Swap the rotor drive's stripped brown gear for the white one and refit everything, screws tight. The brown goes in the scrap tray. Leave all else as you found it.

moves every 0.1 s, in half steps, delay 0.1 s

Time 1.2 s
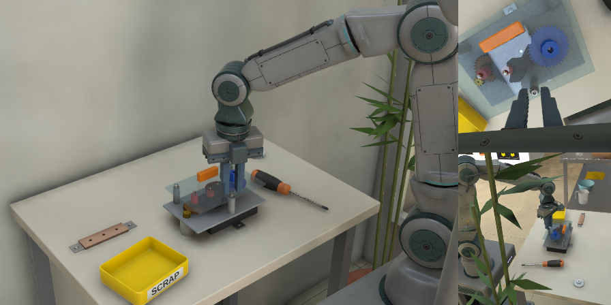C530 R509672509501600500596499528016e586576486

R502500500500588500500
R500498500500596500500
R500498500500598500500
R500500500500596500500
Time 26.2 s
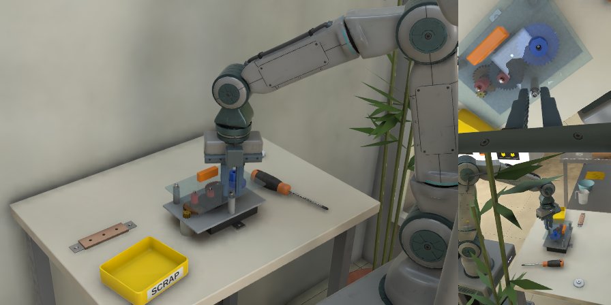C530 R509673509500600500600500497015e586576486

R500500500500612500500
R500500500500612498500
R500500500500612498500
R500500500502614500500
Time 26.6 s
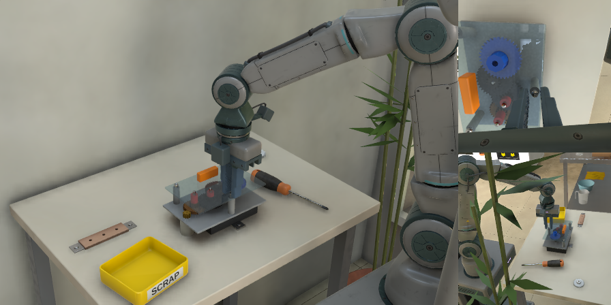C530 R509673509500600499565499424015e586577485

R502500500502606500500
R502500500500566500500
R500500500500524500500
hold
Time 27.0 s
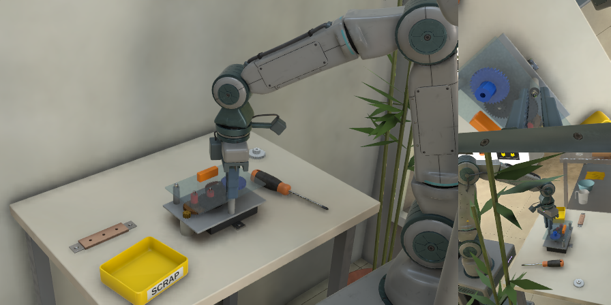C530 R509673509500600500510500401015e586576485

hold
R500500502500456500485
R500500502500412500500
R500500500500396500500
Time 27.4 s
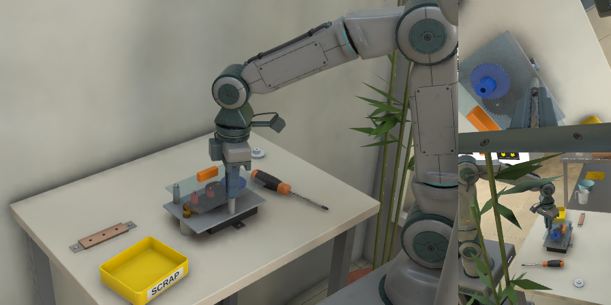C530 R509673509500600500531500405008e586576485

R500500500500394500500
R500500500498394500500
R500500500498394500500
R500500500500394500500
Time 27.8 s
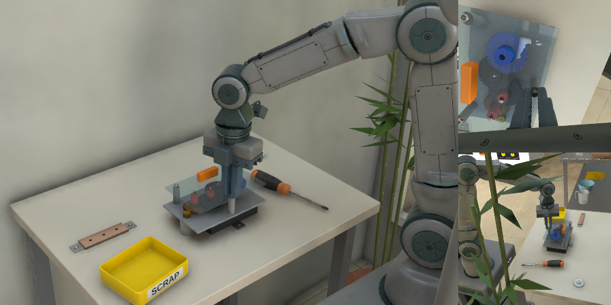C530 R509673509500600500589500454008e586576485

R500500500500394500500
R500500500498394500500
R500500500498394500500
R500500500500394500500
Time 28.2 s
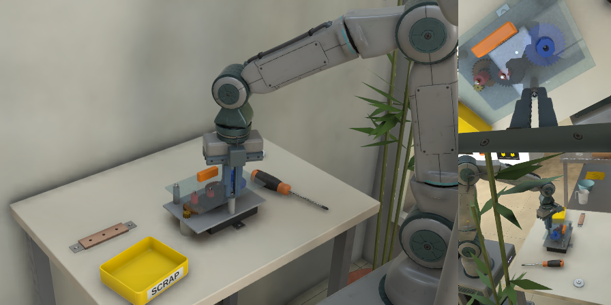C530 R509673509500600499595500530008e586577486

R500500500500394502500
R498500500500394500500
R498500500500394500500
R498500500498394500500
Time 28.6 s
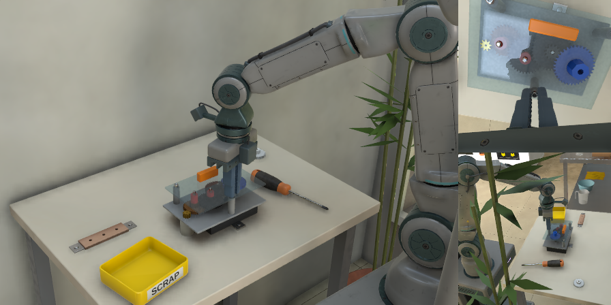C530 R509673509501600500547500588008e586577487

R498500500499392502500
R498500500500392502500
R500500500500394500500
R500500500500394500500
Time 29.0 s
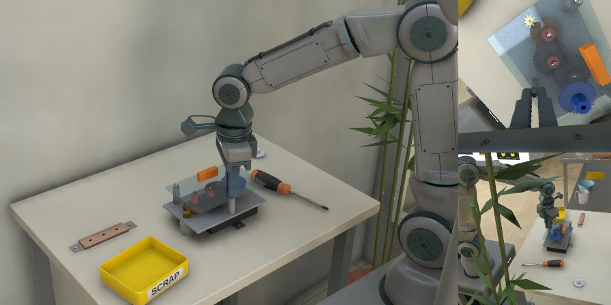C530 R509673509500600500470500595008e586577487

R500500500500394500500
R500500500498394500500
R500500500498394500500
R500500500498394500500
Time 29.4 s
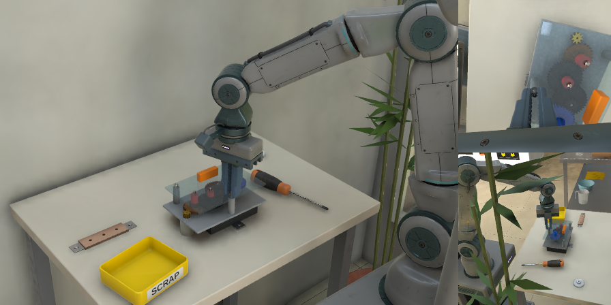C530 R509673509501600500411501546008e586577488

R500500500500400500500
R500498500500438500500
R500498500500478502500
hold
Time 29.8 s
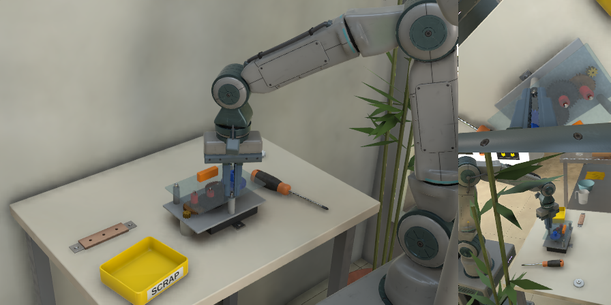C530 R509673509501600500400501492008e586577489

R500498500500500500500
hold
R500498500
R500496500
R500482500
